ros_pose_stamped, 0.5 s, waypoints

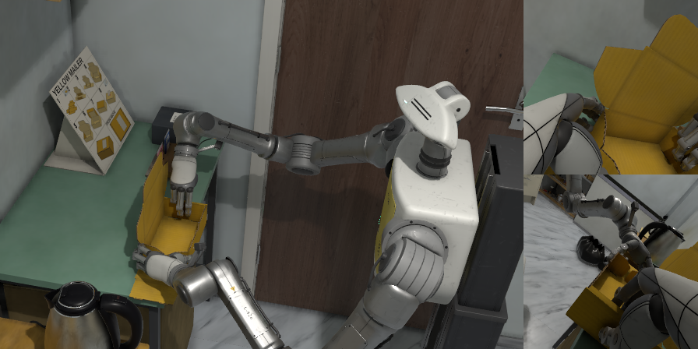R 644 -219 39, -1 13 -99, -8 99 13, 3, tips 17 43 132, 24 63 135, 5 62 134, -11 47 61. L 643 -34 41, 2 -89 -45, -100 -3 3, 104, tips 9 10 131, 27 -123 127, 10 -124 129, -12 -117 128. Base. Camera 273 1370 1347, 9 -81 -58, -98 -16 8
right_pose: {position: {x: 0.6444, y: -0.2187, z: 0.0388}, orientation: {x: 0.038, y: -0.997, z: -0.065, w: 0.003}}
right_gripper: {position: 0.0032}
right_thumb: {thumb_x: 0.0175, thumb_y: 0.0430, thumb_z: 0.1321}
right_index: {index_x: 0.0243, index_y: 0.0630, index_z: 0.1346}
right_middle: {middle_x: 0.0052, middle_y: 0.0618, middle_z: 0.1340}
right_ring: {ring_x: -0.0109, ring_y: 0.0467, ring_z: 0.0608}
left_pose: {position: {x: 0.6431, y: -0.0344, z: 0.0413}, orientation: {x: 0.616, y: -0.587, z: 0.370, w: 0.373}}
left_gripper: {position: 0.1037}
left_thumb: {thumb_x: 0.0088, thumb_y: 0.0105, thumb_z: 0.1312}
left_index: {index_x: 0.0270, index_y: -0.1234, index_z: 0.1268}
left_middle: {middle_x: 0.0096, middle_y: -0.1242, middle_z: 0.1293}
left_ring: {ring_x: -0.0119, ring_y: -0.1175, ring_z: 0.1282}
base: {forward: 0.0000, left: 0.0000, turn_left: 0.000}

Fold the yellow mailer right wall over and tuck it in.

right_pose: {position: {x: 0.6455, y: -0.2217, z: 0.0357}, orientation: {x: 0.036, y: -0.999, z: -0.033, w: 0.002}}
right_gripper: {position: 0.0000}
right_thumb: {thumb_x: 0.0140, thumb_y: 0.0702, thumb_z: 0.1194}
right_index: {index_x: 0.0221, index_y: 0.0457, index_z: 0.1268}
right_middle: {middle_x: 0.0060, middle_y: 0.0470, middle_z: 0.1260}
right_ring: {ring_x: -0.0109, ring_y: 0.0463, ring_z: 0.0605}
left_pose: {position: {x: 0.6437, y: -0.0339, z: 0.0339}, orientation: {x: 0.619, y: -0.585, z: 0.372, w: 0.370}}
left_gripper: {position: 0.1028}
left_thumb: {thumb_x: 0.0087, thumb_y: -0.0242, thumb_z: 0.1329}
left_index: {index_x: 0.0240, index_y: -0.1074, index_z: 0.1316}
left_middle: {middle_x: 0.0064, middle_y: -0.1090, middle_z: 0.1325}
left_ring: {ring_x: -0.0110, ring_y: -0.1153, ring_z: 0.1285}
base: {forward: 0.0001, left: 0.0001, turn_left: 0.000}
